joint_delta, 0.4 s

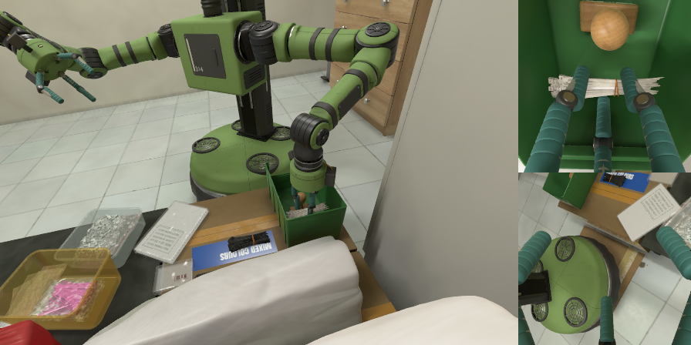R joints 81 38 -51 84 -60 90 -44, 493 -75 655, -13 76 -63, 99 13 -4, 102. L joints 73 95 -95 111 -96 70 -87, 327 467 350, -1 0 -100, -97 24 0, 36. Torso joints 225. Camera 740 648 834, -62 -48 -62, -55 83 -10

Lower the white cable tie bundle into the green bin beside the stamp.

L440453453450467395513464
